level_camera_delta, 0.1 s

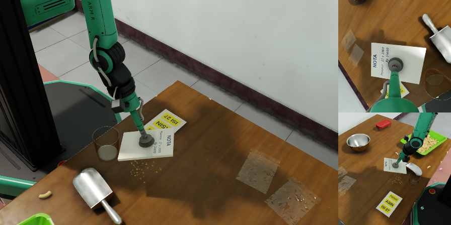R -7 666 542, 39 89 -22, -92 36 -16, 0. Camera 803, 5 70 71, 100 -7 0

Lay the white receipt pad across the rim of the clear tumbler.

R459501521503502508500
